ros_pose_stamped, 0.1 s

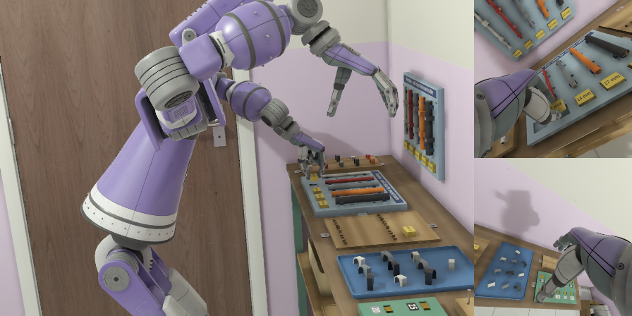R 422 -413 359, 0 0 -100, 96 -29 0, 96, tips 15 -12 123, 21 106 124, 4 106 125, -13 107 122. L 407 280 38, 0 0 -100, -100 1 0, 7, tips 15 -31 124, 15 -63 125, 7 -44 63, -10 -43 56. Base. Camera 154 -1756 626, 1 97 -25, 100 -3 -8
right_pose: {position: {x: 0.4215, y: -0.4134, z: 0.3593}, orientation: {x: -0.804, y: -0.595, z: -0.003, w: 0.001}}
right_gripper: {position: 0.0960}
right_thumb: {thumb_x: 0.0150, thumb_y: -0.0120, thumb_z: 0.1231}
right_index: {index_x: 0.0211, index_y: 0.1056, index_z: 0.1242}
right_middle: {middle_x: 0.0040, middle_y: 0.1063, middle_z: 0.1253}
right_ring: {ring_x: -0.0125, ring_y: 0.1067, ring_z: 0.1216}
left_pose: {position: {x: 0.4067, y: 0.2796, z: 0.0381}, orientation: {x: -0.705, y: 0.710, z: -0.001, w: 0.001}}
left_gripper: {position: 0.0075}
left_thumb: {thumb_x: 0.0155, thumb_y: -0.0313, thumb_z: 0.1241}
left_index: {index_x: 0.0152, index_y: -0.0630, index_z: 0.1251}
left_middle: {middle_x: 0.0065, middle_y: -0.0445, middle_z: 0.0630}
left_ring: {ring_x: -0.0101, ring_y: -0.0426, ring_z: 0.0556}
base: {forward: 0.0000, left: 0.0000, turn_left: 0.000}

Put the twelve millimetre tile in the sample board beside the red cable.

right_pose: {position: {x: 0.4225, y: -0.4137, z: 0.3589}, orientation: {x: -0.804, y: -0.595, z: -0.002, w: 0.000}}
right_thumb: {thumb_x: 0.0149, thumb_y: -0.0120, thumb_z: 0.1231}
left_pose: {position: {x: 0.4067, y: 0.2810, z: 0.0251}, orientation: {x: -0.705, y: 0.709, z: 0.000, w: 0.001}}
left_gripper: {position: 0.0000}
left_thumb: {thumb_x: 0.0170, thumb_y: -0.0451, thumb_z: 0.1200}
left_index: {index_x: 0.0171, index_y: -0.0510, index_z: 0.1216}
left_middle: {middle_x: 0.0065, middle_y: -0.0445, middle_z: 0.0629}
left_ring: {ring_x: -0.0101, ring_y: -0.0426, ring_z: 0.0555}
base: {forward: 0.0001, left: 0.0002, turn_left: 0.000}
